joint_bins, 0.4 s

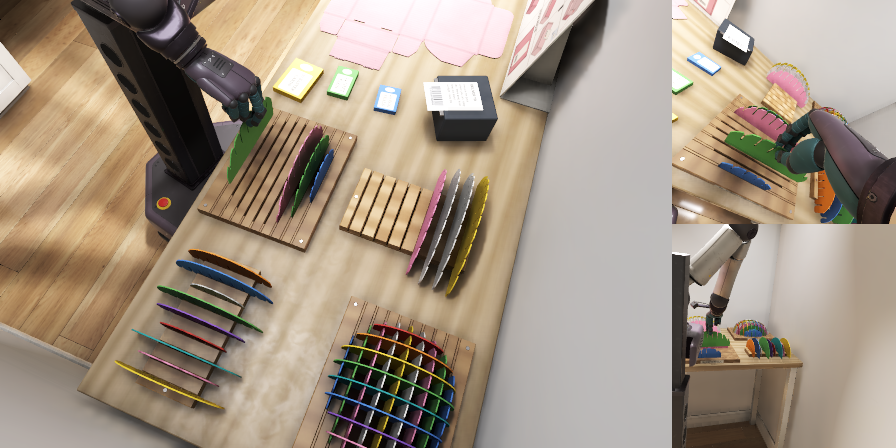R joints 91 39 54 140 -35 -11 -29, 371 -117 144, 12 -1 -99, 97 23 11, 0, tips 15 41 124, 23 53 125, 6 53 125, -10 43 56, -22 42 51. Torso joints 741. Base. Camera 778 -460 754, -23 38 -90, 82 57 3

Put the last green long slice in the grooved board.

115 135 110 128 130 116 120 0 128 128 128 128 128 128 128 128 128 128 128 128 128 128 128 128 128 128 128
